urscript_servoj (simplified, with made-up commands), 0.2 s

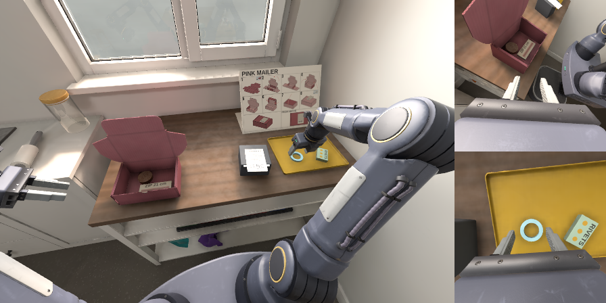R joints 28 16 -6 95 -11 45 -22, 439 -479 807, 25 -4 -97, -14 -99 0, 65. L joints 5 27 -41 75 37 104 -113, 435 346 919, 0 -74 -67, -94 -23 25, 42. Torso joints 343. Base. Head -18 47. Camera 48 -25 1356, 65 -21 -73, -31 -95 0
right: servoj([0.4884, 0.2754, -0.1076, 1.6629, -0.1949, 0.7798, -0.3857])
right: rq_move(104)
left: servoj([0.0870, 0.4672, -0.7157, 1.3094, 0.6523, 1.8107, -1.9722])
left: rq_move(157)
set_torso([0.343])
set_base([0.000, 0.000, 0.0000])
set_head([-0.3138, 0.8187])

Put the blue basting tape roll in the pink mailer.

right: servoj([0.4979, 0.3013, -0.1105, 1.6804, -0.1924, 0.7351, -0.3901])
right: rq_move(90)
set_head([-0.3112, 0.8192])
